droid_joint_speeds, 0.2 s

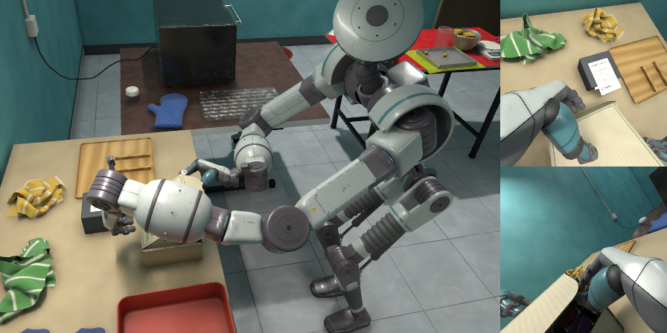R joints 72 26 -71 118 -37 -94 149, 734 19 105, 88 38 -28, 44 -88 19, 4, tips 22 43 153, 30 68 155, 6 68 153. L joints 101 25 -48 57 79 -101 35, 864 144 119, -67 -39 -63, -72 12 68, 87, tips 21 -4 153, 30 -111 155, 6 -112 154. Torso joints 362. Base. Camera 803 1108 1047, -21 -76 -62, -97 22 5

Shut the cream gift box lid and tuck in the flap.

[0.00, 0.00, 0.00, 0.00, 0.00, 0.00, 0.00, 1.00, 0.000, 0.000, 0.000, 0.000, 0.000, 0.000, 0.000, 0.000, 0.000, 0.02, -0.04, -0.02, -0.07, 0.00, -0.03, -0.06, 0.27, 0.000, 0.000, 0.000, 0.000, 0.000, 0.000, 0.000, 0.000, 0.000, 0.000, 0.000, 0.000, 0.00]
